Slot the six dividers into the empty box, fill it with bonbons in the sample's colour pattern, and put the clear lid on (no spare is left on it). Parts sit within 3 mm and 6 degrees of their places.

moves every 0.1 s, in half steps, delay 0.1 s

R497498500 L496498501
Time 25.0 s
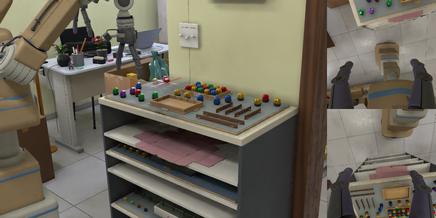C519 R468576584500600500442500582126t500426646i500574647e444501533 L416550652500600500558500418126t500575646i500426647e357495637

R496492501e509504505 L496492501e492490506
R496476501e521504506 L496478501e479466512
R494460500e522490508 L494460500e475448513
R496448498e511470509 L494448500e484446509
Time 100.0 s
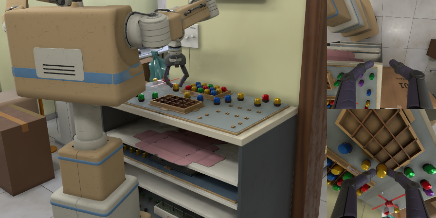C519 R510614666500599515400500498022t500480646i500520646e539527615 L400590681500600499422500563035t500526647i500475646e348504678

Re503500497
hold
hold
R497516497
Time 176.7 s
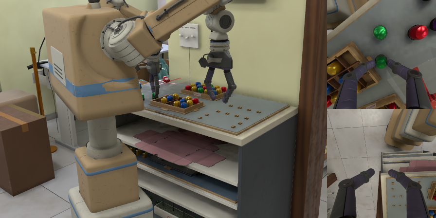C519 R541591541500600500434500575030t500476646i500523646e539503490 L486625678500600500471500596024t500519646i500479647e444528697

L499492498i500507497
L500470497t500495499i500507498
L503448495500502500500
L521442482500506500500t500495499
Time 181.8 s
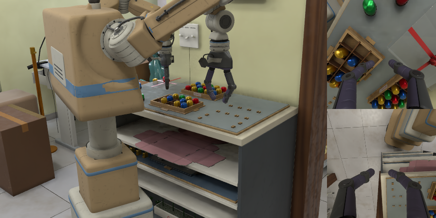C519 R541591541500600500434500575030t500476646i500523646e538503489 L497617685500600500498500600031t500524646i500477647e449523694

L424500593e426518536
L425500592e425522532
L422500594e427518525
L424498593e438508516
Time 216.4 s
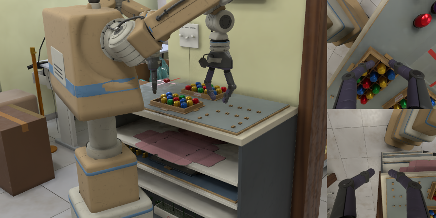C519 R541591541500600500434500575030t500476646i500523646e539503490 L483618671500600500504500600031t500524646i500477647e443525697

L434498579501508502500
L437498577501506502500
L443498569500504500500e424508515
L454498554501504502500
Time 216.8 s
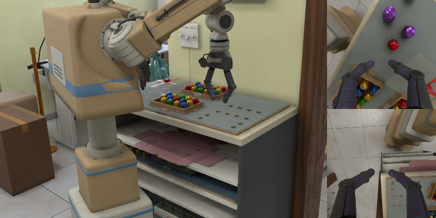C519 R541591541500600500434500575030t500476646i500523646e539503490 L470618687500600499509501600031t500524646i500477647e424527702

L468498537503504500500
L484498519
hold
hold
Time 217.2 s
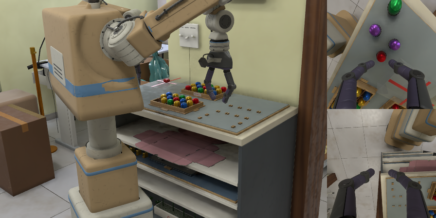C519 R541591541500600500434500575030t500476646i500523646e539503490 L466618692500600500511500599031t500524646i500477647e418528703

hold
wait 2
L499496496
hold
hold
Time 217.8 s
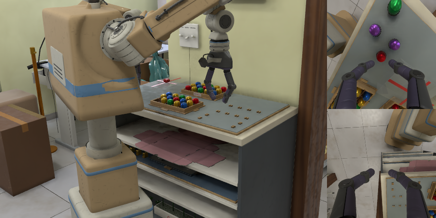C519 R541591541500600500434500575030t500476646i500523646e539503490 L466618692500600500511500599031t500524646i500477647e419528703

hold
L497514497t500502500i500498500
L496530498
L497534500
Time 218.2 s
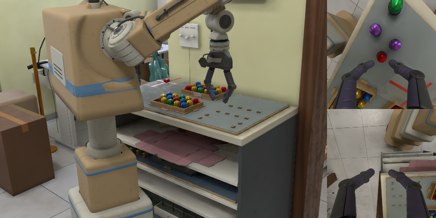C519 R541591541500600500434500575030t500476646i500523646e539503490 L466621692500600500511500599034t500526646i500475647e419529703

L497526500
L497514497
L497504497
hold
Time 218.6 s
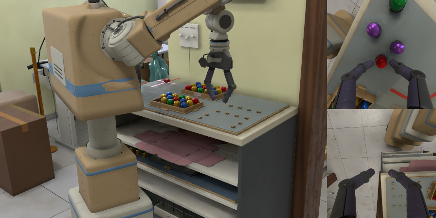C519 R541591541500600500434500575030t500476646i500523646e539503490 L466625692500600500511500599035t500526646i500475647e420531703

hold
Lt500495500i500506500
hold
Lt500495500i500506500
Lt500495500i500506500
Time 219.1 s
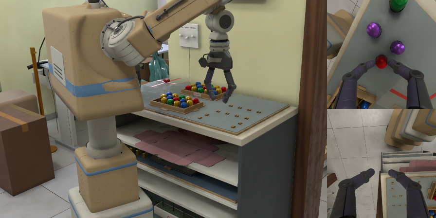C519 R541591541500600500434500575030t500476646i500523646e539503490 L466625692500600500511500599026t500522646i500479647e420531703

Lt500498499i500504498
Lt500496498i500507497
L499492498
L500474497t500495498i500507498
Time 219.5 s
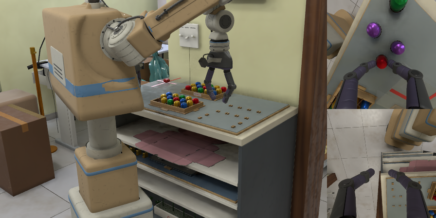C519 R541591541500600500434500575030t500476646i500523646e539503490 L466625692500600501511500599023t500521646i500481646e420531703

L502452493t500495499
L510444481500498500500
L522448464500496500500
L539466441498494501500e562470487
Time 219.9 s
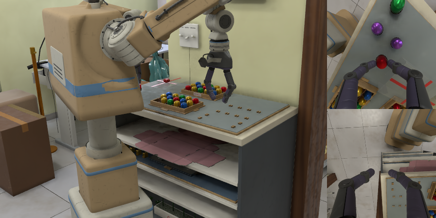C519 R541591541500600500434500575030t500476646i500523646e539503490 L468616689500600501510499600023t500520646i500481646e421527702

L555482422498492501500e584468482
L560494413500490500500
L562498409500490500500
L557500413500490500500
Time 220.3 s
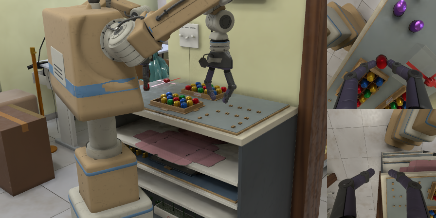C519 R541591541500600500434500575030t500476646i500523646e539503490 L480614672500600501503499600023t500520646i500481646e440522698

L554500421499490498500
L539498438
L526498457499496498500
L512498477
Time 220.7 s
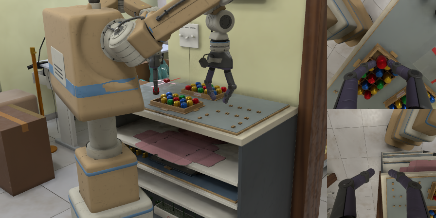C519 R541591541500600500434500575030t500476646i500523646e539503490 L490614659500600501498499600023t500520646i500481646e454522691

hold
hold
hold
hold
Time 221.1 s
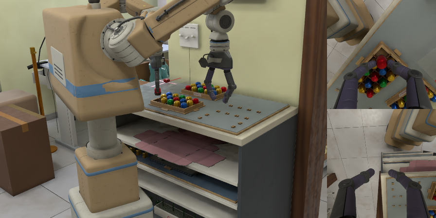C519 R541591541500600500434500575030t500476646i500523646e538503490 L490614658500600500498500600023t500520646i500481646e454522690

hold
L498498501
L497498503
hold
hold
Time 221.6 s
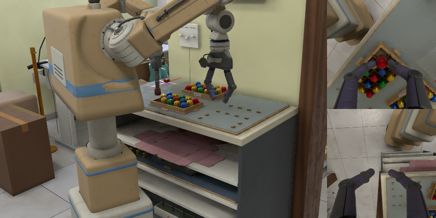C519 R541591541500600500434500575030t500476646i500523646e539503490 L490614659500600500498500600023t500520646i500481646e454522691

hold
L497516497
L496532498e512518498
L496538498e513520497
L497532500
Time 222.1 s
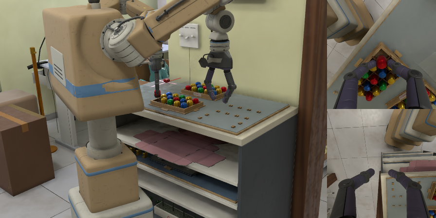C519 R541591541500600500434500575030t500476646i500523646e539503490 L490619659500600500498500600023t500520646i500481646e455525690

L499526498
L497518500
hold
hold
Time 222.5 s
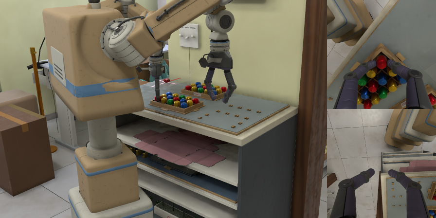C519 R541591541500600500434500575030t500476646i500523646e539503490 L490624659500600500498500600023t500520646i500481646e456528691

L499498498
hold
Lt500496499i500505499
Lt500499500i500502500
Lt500501500i500499500
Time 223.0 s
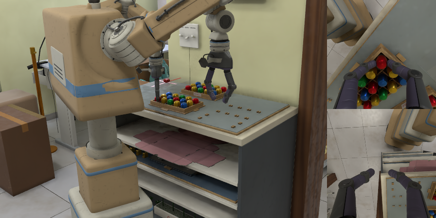C519 R541591541500600500434500575030t500476646i500523646e539503490 L490625659500600500498500600024t500520646i500480647e456528691

Lt500504500i500497500
hold
hold
L497494500
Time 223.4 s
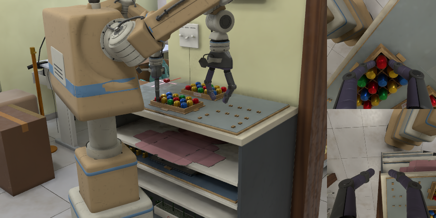C519 R541591541500600500434500575030t500476646i500523646e539503490 L490625659500600500498500600029t500524646i500478647e456528691

L499474498
L500454503500498500500i500499500
L503446519500494500500
L506454542500488500500i500499500
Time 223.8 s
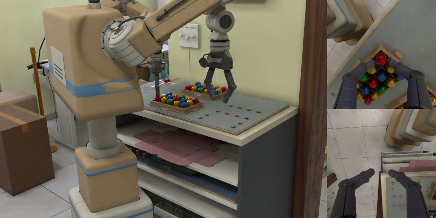C519 R541591541500600500434500575030t500476646i500523646e539503490 L490617660500600500496500600031t500524646i500477647e454523691

L512470571498480501500
L517486595498474501500
L520494611500470500500
L520498611503470500500e490502506
